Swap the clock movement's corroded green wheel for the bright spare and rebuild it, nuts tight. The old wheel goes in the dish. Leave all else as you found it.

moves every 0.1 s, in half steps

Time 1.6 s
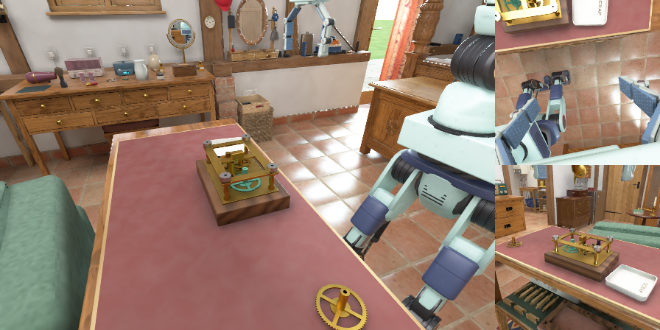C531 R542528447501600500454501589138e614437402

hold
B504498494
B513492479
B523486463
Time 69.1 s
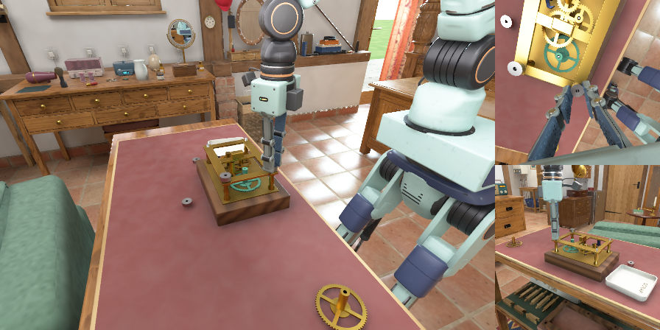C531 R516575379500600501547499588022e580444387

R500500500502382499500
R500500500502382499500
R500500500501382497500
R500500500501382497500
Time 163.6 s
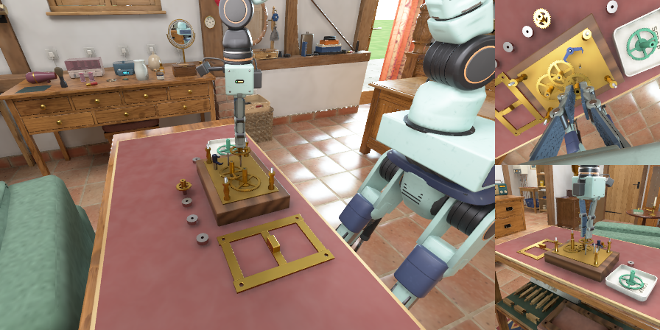C531 R497572402500600500493500600012e568450397

R500510500
R500510500
R500512500
R500512500
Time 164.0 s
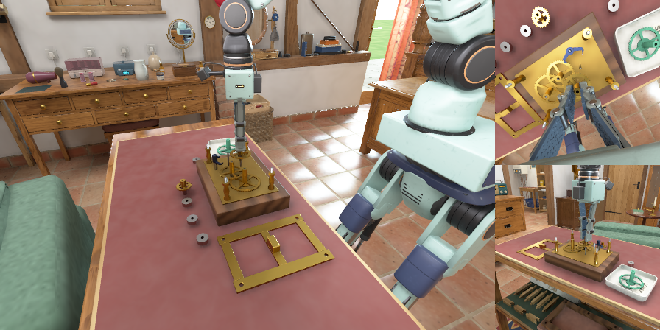C531 R497574402501600500493500600012e567451397

R500510500
R500510500
R500510500
R500512500
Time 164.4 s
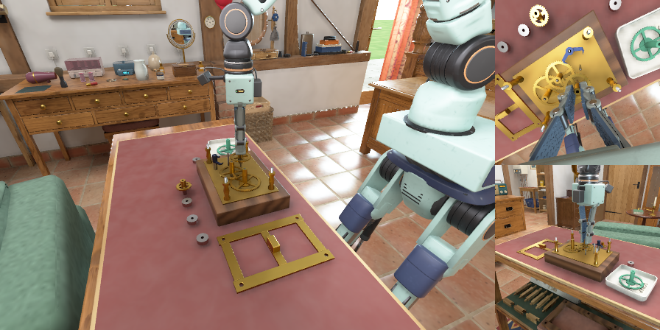C531 R497577402500600500494500600012e566452397

R500512500
R500510500
R500510500
R500510500
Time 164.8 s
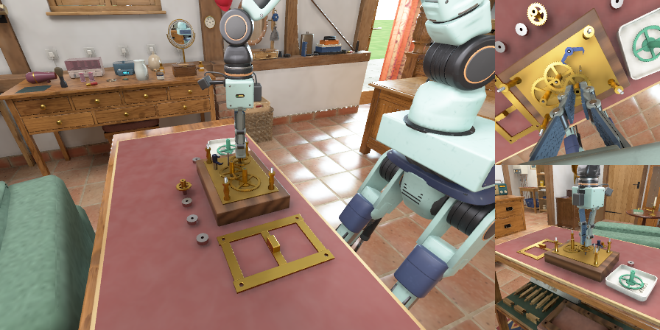C531 R497579402500600500494500600012e564453397

R500510500
R500510500
R500508500
hold
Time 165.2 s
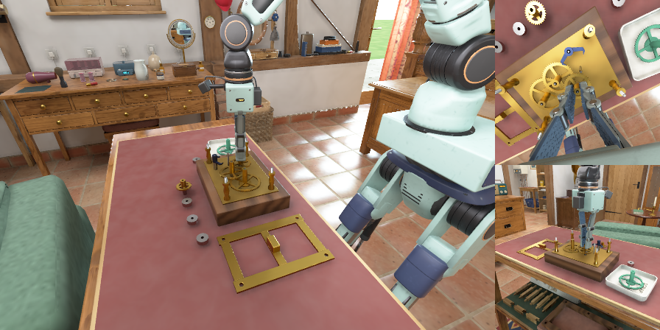C531 R497581402500600500494500600012e563453397

hold
R500502500500500500514
hold
hold
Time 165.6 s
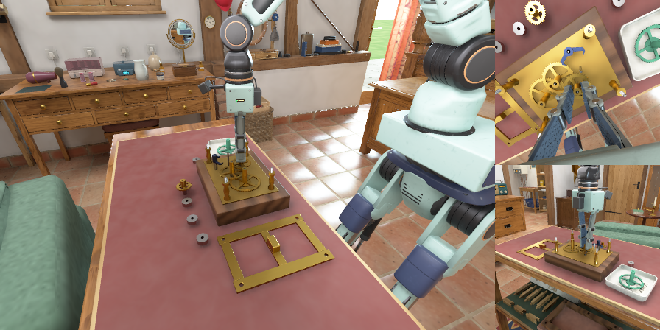C531 R497582402500600500494500600023e563453397

hold
R500494500
R500484500
R500472500
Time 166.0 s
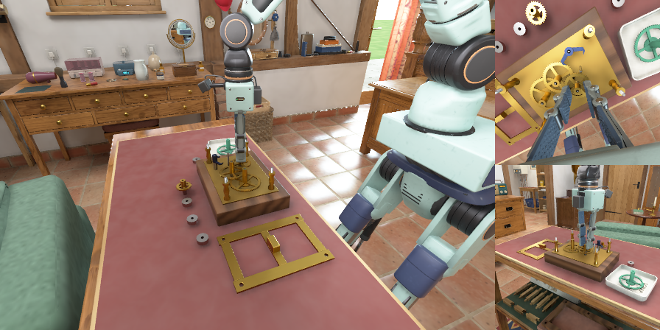C531 R497580402500600500494500600026e564453397

R500462500
R487466495500508500500
R466482487500522500500
R437498478499524498500
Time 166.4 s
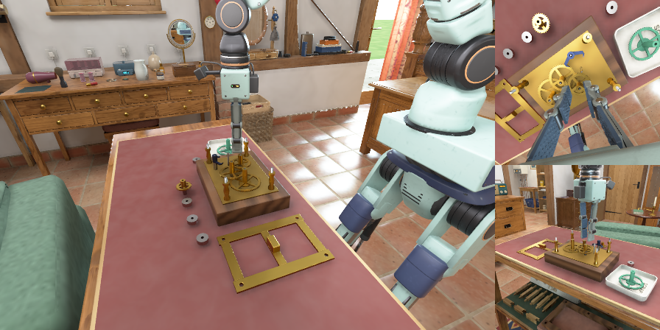C531 R494574400500600500501500600026e565452396

R411502468
R396506466
R392516461
R403534465501500502500
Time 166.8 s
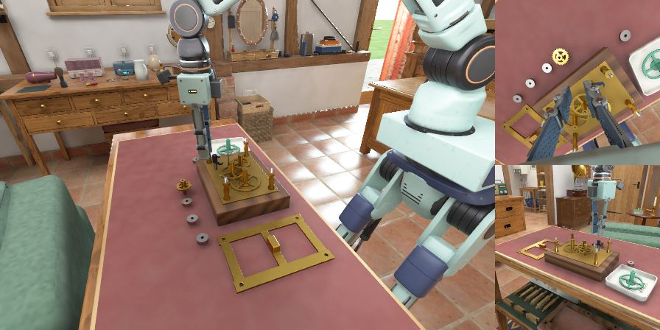C531 R472575393502600500507500600026e550466393

R421550472
R445550481
R473534490
R492518497
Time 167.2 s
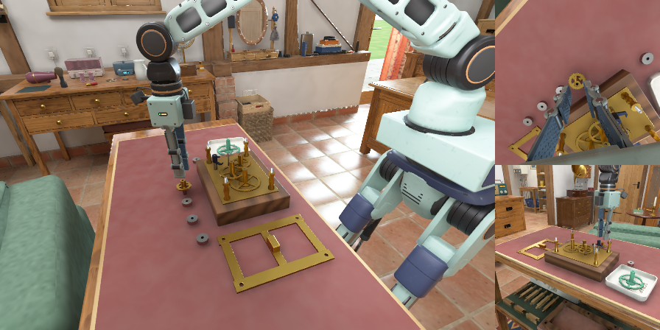C531 R460585389502600501507499600026e540480390

hold
hold
hold
R499508503500504500500
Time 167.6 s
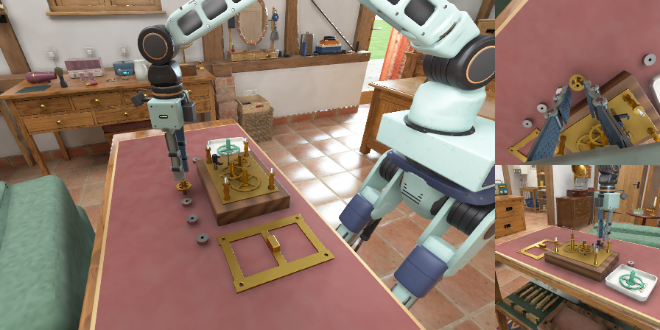C531 R460586389501600500506500600026e540480390

R499516503500506500500
R499526503
R500530500500502500500
R500524500
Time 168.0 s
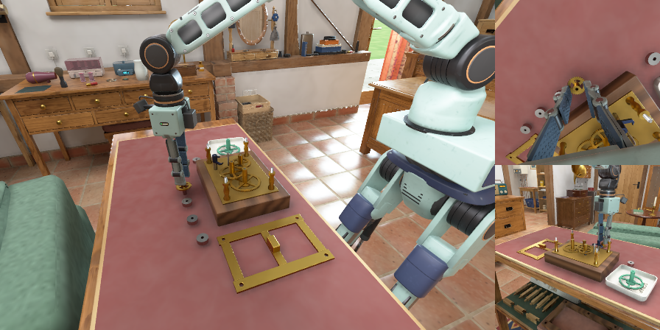C531 R460591389501600500510499600026e539482390

R500514500498500501482
R500504500498496501500
R500500500500494500500
hold
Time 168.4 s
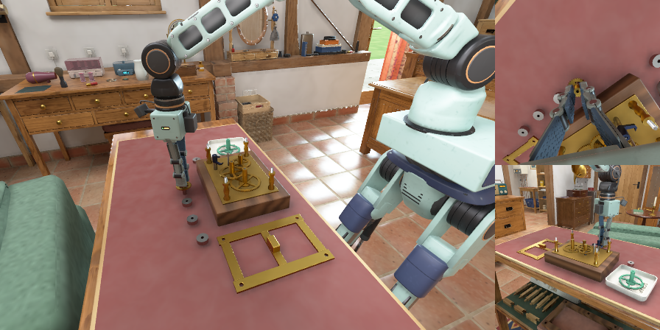C531 R460592389501600500507500600012e538483391

hold
R500492500
R500480500
R503452501
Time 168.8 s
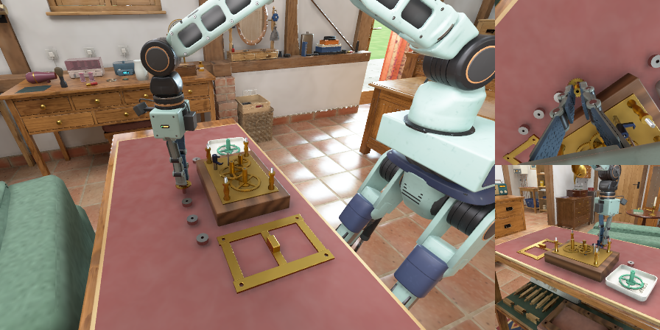C531 R460590389501600500507500600012e539482391

R509428505
R526416514
R550420528
R575436543
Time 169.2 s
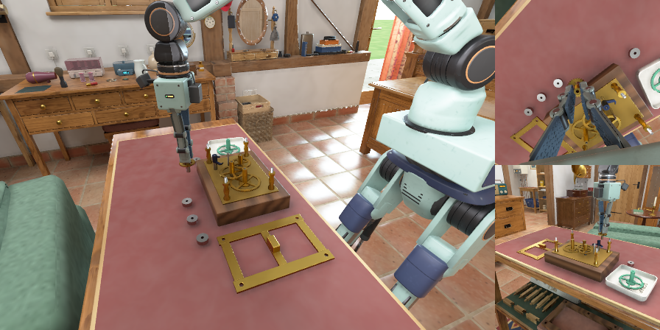C531 R465574392500600500507500600012e547470392

R591458551
R591480551
R583494546
R556502531501498497500
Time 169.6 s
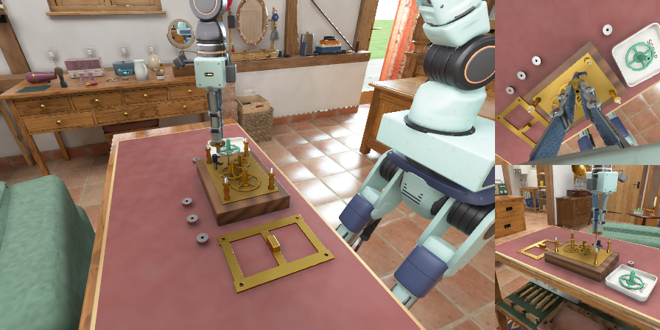C531 R482568402500600500507500600012e561455397

R530502517
R510500507
hold
hold
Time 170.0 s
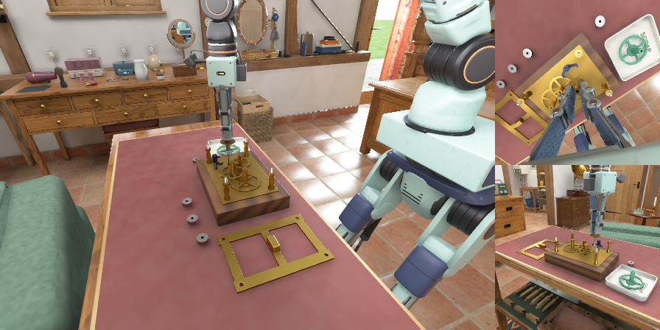C531 R488568405501600500506500600012e564453398

hold
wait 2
R499502498
hold
R499504498
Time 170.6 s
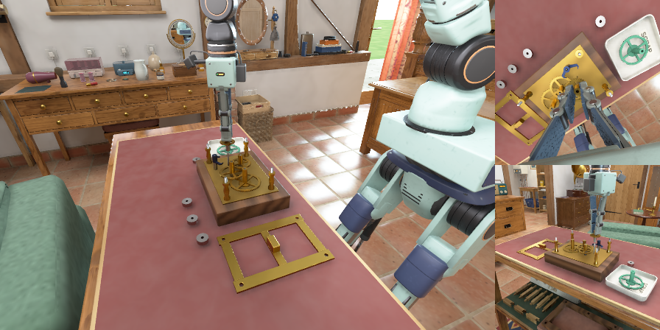C531 R488569405501600500506500600012e563453398

R499508498
R500512500
R500512500
R500510500
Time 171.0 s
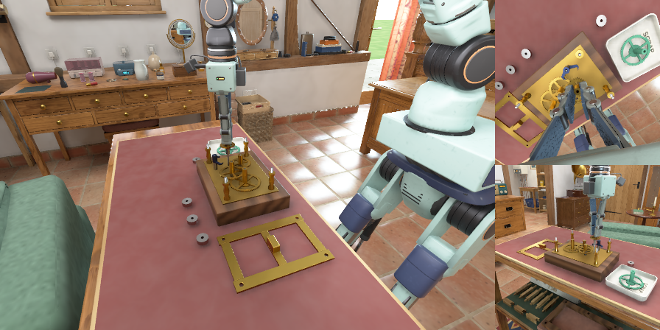C531 R488571405501600500506500600012e562454398

R500510500
R500512500
R500512500
R499510498
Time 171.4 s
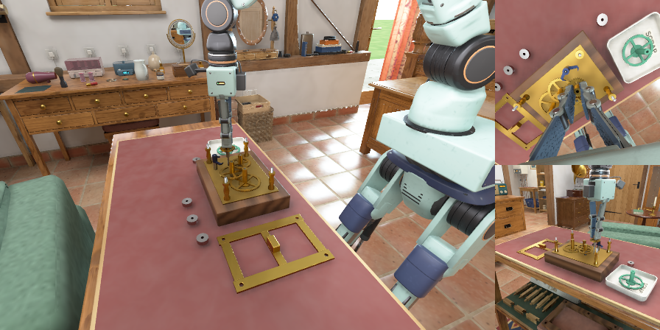C531 R488573405501600500506500600012e561455398

R499510498
R500512500
R500512500
R500510500
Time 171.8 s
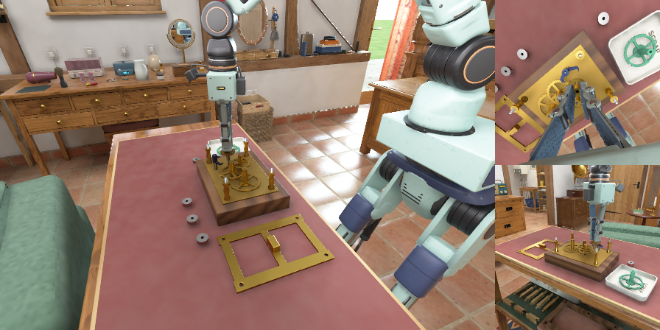C531 R488576405501600500506500600012e560456398

R500510500
R500512500
R500512500
R500512500
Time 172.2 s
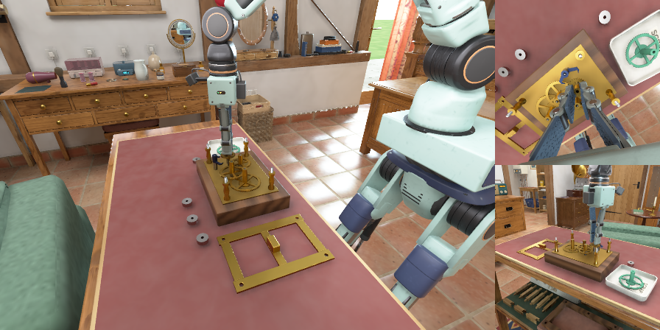C531 R488578405501600500506500600012e559457398

R500512500
R500510500
R499510498
R499508498
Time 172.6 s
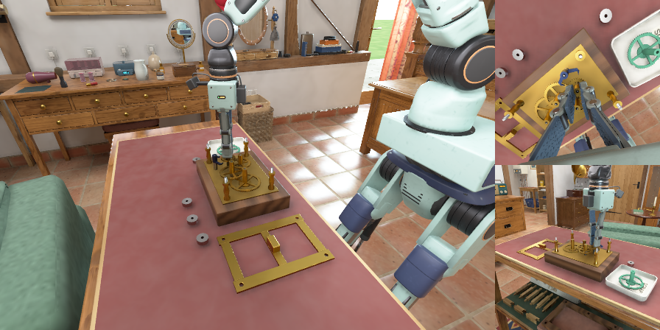C531 R488581405501600500506500600012e558457398

R500506500
hold
hold
R500502500500500500514
hold
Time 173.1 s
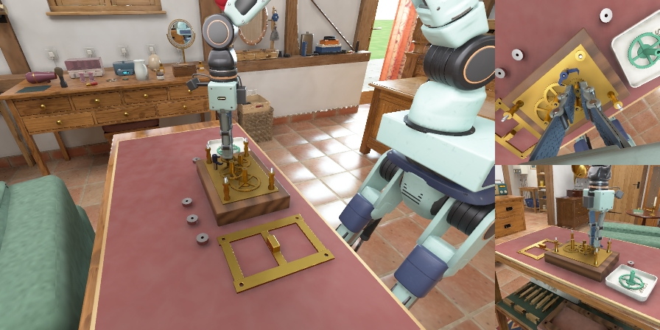C531 R488581405501600500506500600014e558458398

hold
hold
R500494500
R500486500
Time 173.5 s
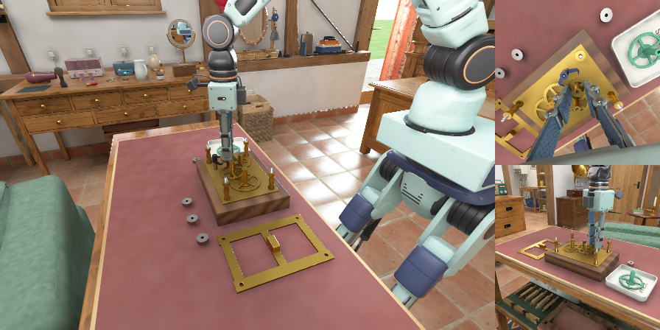C531 R488581405501600500506500600026e558458398

R499474498
R501464497
R506466484500516500504
R516482464500542500500
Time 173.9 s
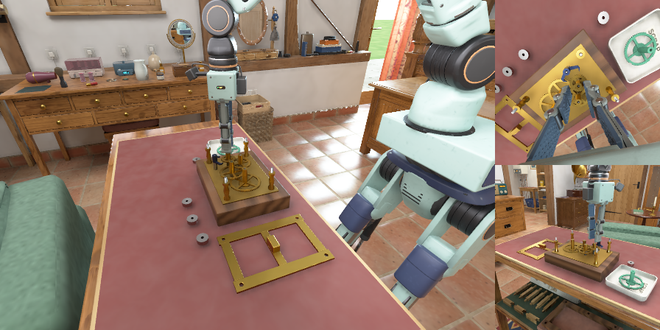C531 R489574403500600500511500599027e561455397

R526496436500568500500
R535502414500590500500
R540502400499602498500
R541500398499604498500
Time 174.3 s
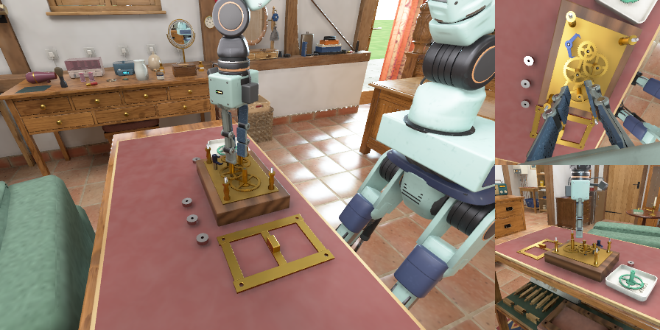C531 R495574389500600500560500580030e567452385

R542504395500588500500
R544508394500558500500
R544524394499530498500
R542546395499512498500
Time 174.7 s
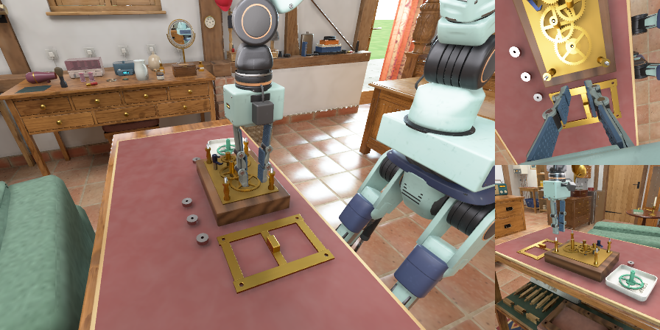C531 R505576363501600501594499535030e573451373

R538562401
R533564413
R526552436
R516532462
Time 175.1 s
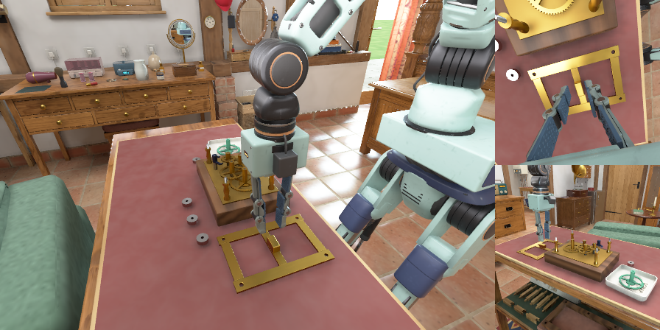C531 R513589345501600501594499534030e572457362

R507514486
hold
hold
hold
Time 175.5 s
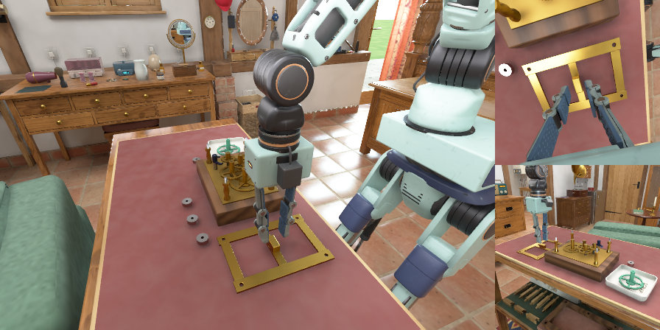C531 R514591343501600501594499534030e572458361

R500508500
R500518500
R500526500
R500530500
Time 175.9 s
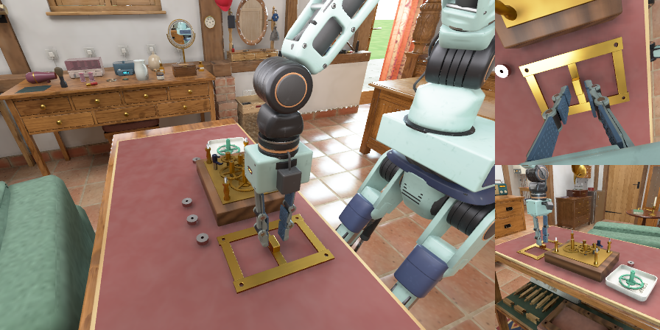C531 R514594343501600501594499534030e570460360

R500524500
R500514500
hold
hold
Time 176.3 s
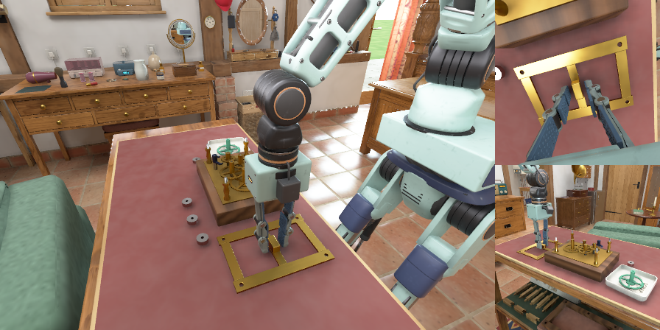C531 R514598343501600500594499534030e569461359

R500500500498498501477
hold
R501500502500500500500
R500500500
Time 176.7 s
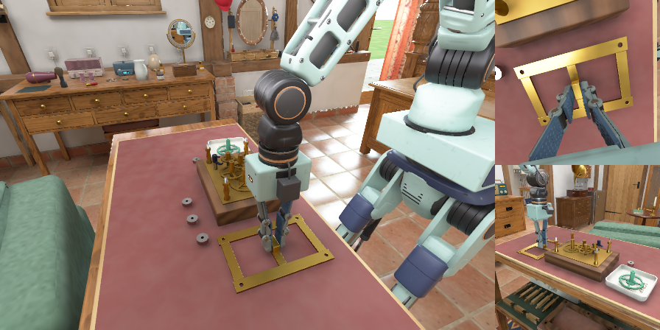C531 R514598343501600500594499535015e569461360

hold
hold
hold
hold
R500490500
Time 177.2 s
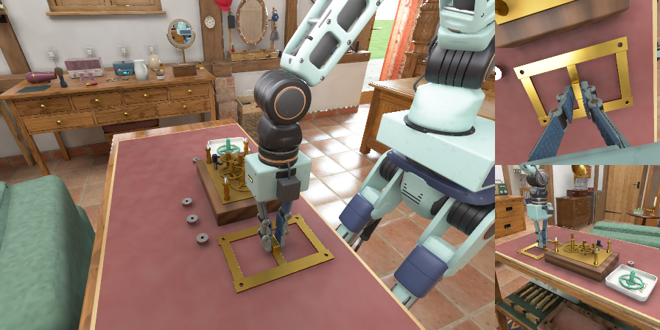C531 R514598343501600500594499535015e569461360

R500478500
R500450500
R501424502500498500500
R501410502500482500500
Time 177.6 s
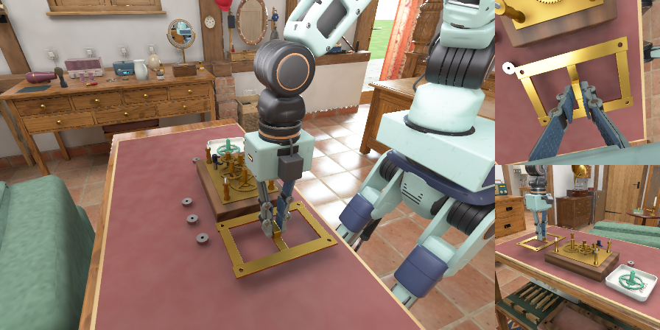C531 R514588343501600500594499535015e573456362

R499410503500462500500
R494422516501430502500
R487440534501402502500
R477464565500390500500
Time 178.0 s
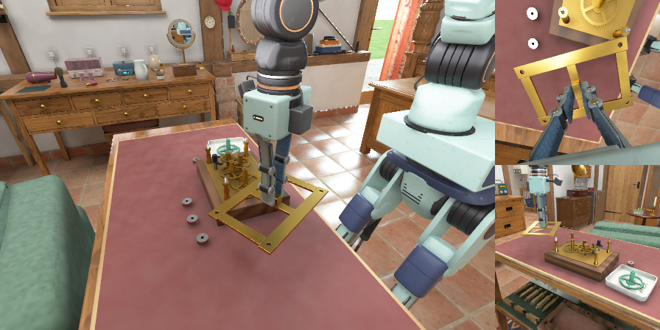C531 R512572347500600500565500576015e579449372

R466484590500390500500
R461496606500390500500
R460498610502394499500
R460498610502424499500
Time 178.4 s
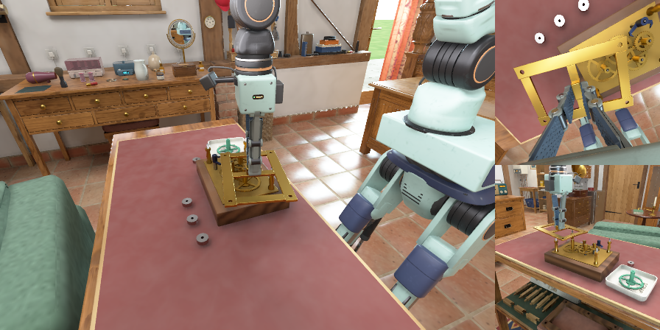C531 R504570368501600500488500599015e573448385

R460500610501454502500
R464500604501478502500
R469498591
R477496561
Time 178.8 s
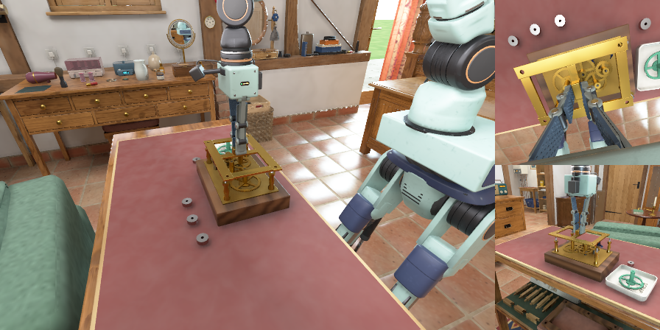C531 R496570392501600499466501594015e569450394

R490498531
R496498511
hold
hold
hold
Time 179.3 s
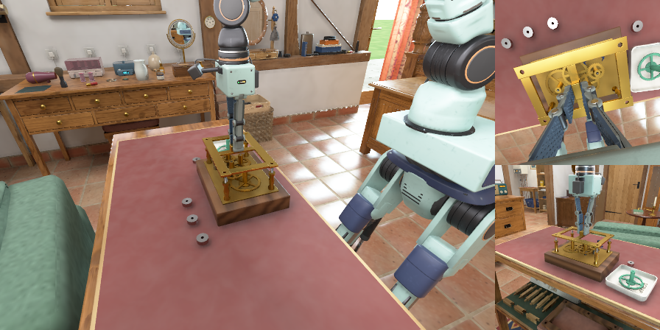C531 R495570395500600500466500594015e568450396

hold
R500500500501498497500
R500502500
R500506500
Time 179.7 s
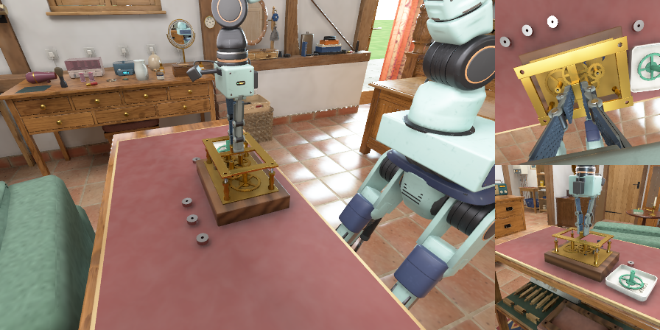C531 R495571395502600501466500594015e567451395

R502508499
R500510500
R500510500
R500508500
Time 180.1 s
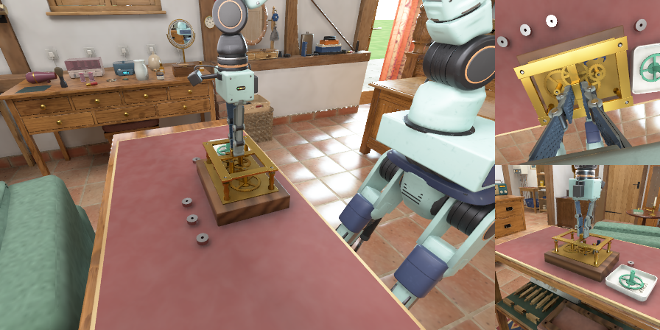C531 R495574395502600501466500594015e566452395

R500508500
R500510500
hold
R500502500
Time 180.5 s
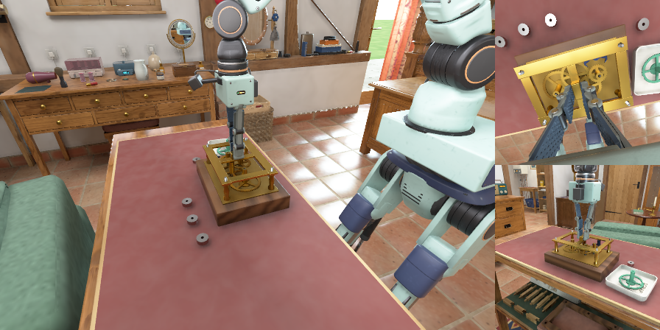C531 R495576395502600500466500594015e565452395

hold
hold
R502500499500500500514
hold
hold
